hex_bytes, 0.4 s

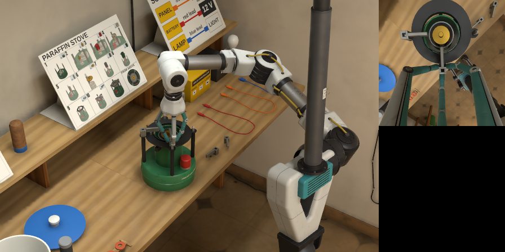R -38 1295 1665, -2 100 8, 92 5 -38, 17, tips 0 -14 200, 15 9 200, -11 7 198. Base. Camera 1534, 1 59 80, 100 -2 0

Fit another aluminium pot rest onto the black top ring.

7F880E8AD800800800FD0800800800800800800800800800800800800
